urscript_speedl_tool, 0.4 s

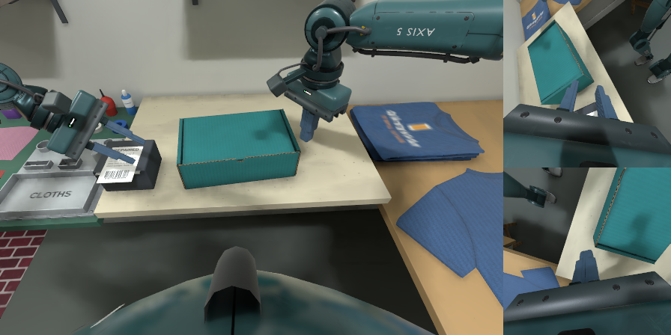R 115 333 393, 0 100 0, -63 0 77, 0. L -236 337 352, 70 71 9, -44 53 -73, 32. Base. Head -3 48. Camera 498, 0 74 67, 100 0 0

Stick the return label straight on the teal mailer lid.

speedl(in_tool([0.000, 0.000, 0.000, 0.00, 0.00, 0.00]), a=5) # right
rq_move(245) # right
speedl(in_tool([0.004, 0.020, -0.007, 0.30, -0.01, -0.57]), a=5) # left
rq_move(181) # left
set_base([0.000, 0.000, 0.000])
set_head([0.00, 0.00])
